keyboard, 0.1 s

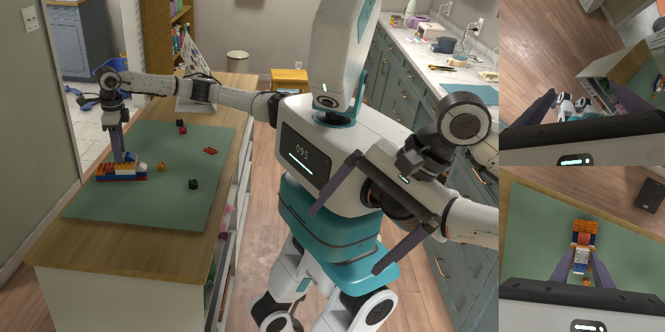R -393 674 1106, 0 100 0, -11 0 99, 41. L 182 448 496, -43 90 7, -73 -39 56, 128. Base. Camera 770, 2 53 84, 100 -4 0

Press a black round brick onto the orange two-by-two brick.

R> r2
